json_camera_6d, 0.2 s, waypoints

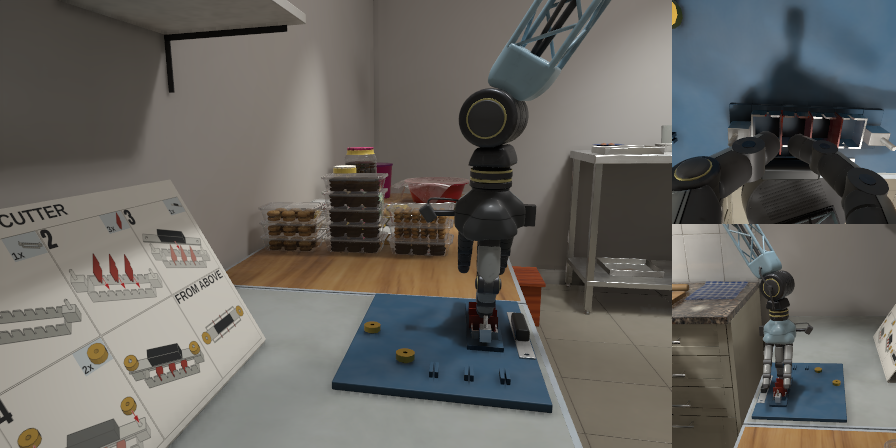R 232 117 756, 2 97 23, 24 -23 94, 6, tips 0 -16 176, 30 123 159, 0 14 178, -30 123 158. Camera 334, -2 -98 -19
{"arm": {"position": [0.232, 0.117, 0.756], "rotation": [-0.972, -0.033, 0.234, 0.236, -0.234, 0.943], "gripper": 0.006, "thumb": [0.000, -0.016, 0.176], "index": [0.030, 0.123, 0.159], "middle": [0.000, 0.014, 0.178], "ring": [-0.030, 0.123, 0.158]}}

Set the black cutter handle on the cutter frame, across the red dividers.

{"arm": {"position": [0.233, 0.115, 0.755], "rotation": [-0.972, -0.032, 0.234, 0.235, -0.234, 0.944], "gripper": 0.006, "thumb": [0.000, -0.016, 0.176], "index": [0.030, 0.125, 0.158], "middle": [0.000, 0.013, 0.178], "ring": [-0.030, 0.124, 0.157]}}
